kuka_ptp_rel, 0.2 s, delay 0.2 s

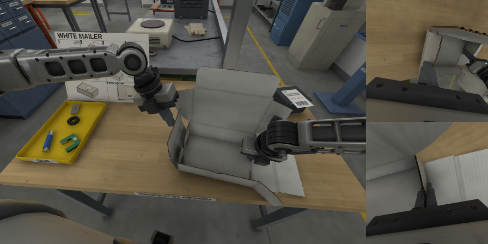R joints 91 35 -124 111 -123 57 -89, 429 -141 826, 31 0 -95, 0 -100 0, 2. L joints 81 55 -87 113 95 -69 58, 404 141 946, 1 -37 -93, 3 -93 37, 0. Torso joints 429. Base. Head 16 49. Camera 114 21 1299, 64 18 -75, 27 -96 0

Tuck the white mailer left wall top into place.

R: PTP_REL {A1 0.01, A2 -0.07, A3 0.02, A4 -0.01, A5 0.03, A6 0.06, A7 0.04}
R: GRIP(0.0)
L: PTP_REL {A1 2.46, A2 -7.11, A3 -2.70, A4 -1.86, A5 -3.14, A6 -6.53, A7 6.19}
L: GRIP(40.0)
